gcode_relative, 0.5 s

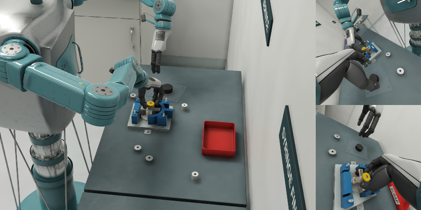R 418 1 72, -1 -1 -100, 69 72 -1, 30, tips 15 24 124, 24 69 126, 6 69 126. L 420 201 111, 0 0 -100, 0 100 0, 63, tips 15 -8 124, 24 -86 126, 7 -86 125. Base. Camera 600 -1296 1062, -9 79 -61, 99 12 0

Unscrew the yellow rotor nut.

T1 G91 G1 X-0.1 Y0.4 Z0.2 A0.1 B0.0 C-51.5 S29.8
T2 G91 G1 X0.0 Y0.0 Z0.0 A0.0 B0.0 C0.0 S62.9
